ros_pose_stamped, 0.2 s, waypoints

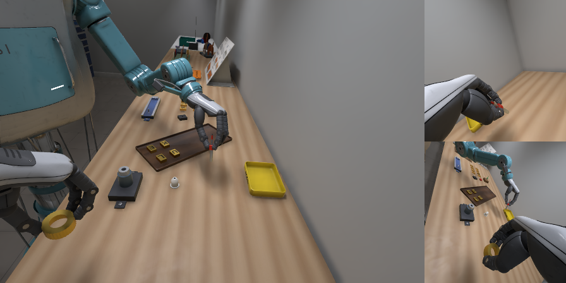R 513 -197 156, 0 0 -100, 29 96 0, 29, tips 16 24 124, 21 66 125, 4 70 125. L 599 126 135, 30 -38 -88, -95 -12 -27, 3, tips 15 -38 123, 21 -60 125, 4 -52 124. Base. Camera 776 -279 423, -33 78 -53, 89 45 9
right_pose: {position: {x: 0.5131, y: -0.1972, z: 0.1561}, orientation: {x: -0.147, y: -0.989, z: -0.002, w: 0.000}}
right_gripper: {position: 0.0291}
right_thumb: {thumb_x: 0.0160, thumb_y: 0.0237, thumb_z: 0.1241}
right_index: {index_x: 0.0214, index_y: 0.0659, index_z: 0.1250}
right_middle: {middle_x: 0.0043, middle_y: 0.0696, middle_z: 0.1252}
left_pose: {position: {x: 0.5987, y: 0.1262, z: 0.1348}, orientation: {x: 0.708, y: -0.660, z: 0.247, w: 0.040}}
left_gripper: {position: 0.0030}
left_thumb: {thumb_x: 0.0151, thumb_y: -0.0382, thumb_z: 0.1234}
left_index: {index_x: 0.0213, index_y: -0.0600, index_z: 0.1254}
left_middle: {middle_x: 0.0040, middle_y: -0.0523, middle_z: 0.1244}
base: {forward: 0.0000, left: 0.0000, turn_left: 0.000}

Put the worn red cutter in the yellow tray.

right_pose: {position: {x: 0.5130, y: -0.1972, z: 0.1563}, orientation: {x: -0.147, y: -0.989, z: -0.002, w: 0.000}}
right_gripper: {position: 0.0145}
right_thumb: {thumb_x: 0.0163, thumb_y: 0.0373, thumb_z: 0.1210}
right_index: {index_x: 0.0205, index_y: 0.0599, index_z: 0.1239}
right_middle: {middle_x: 0.0045, middle_y: 0.0625, middle_z: 0.1230}
left_pose: {position: {x: 0.6302, y: 0.1495, z: 0.1327}, orientation: {x: 0.749, y: -0.595, z: 0.288, w: 0.041}}
left_gripper: {position: 0.0000}
left_thumb: {thumb_x: 0.0163, thumb_y: -0.0468, thumb_z: 0.1205}
left_index: {index_x: 0.0206, index_y: -0.0512, index_z: 0.1225}
left_middle: {middle_x: 0.0041, middle_y: -0.0514, middle_z: 0.1240}
base: {forward: -0.0001, left: -0.0001, turn_left: 0.000}
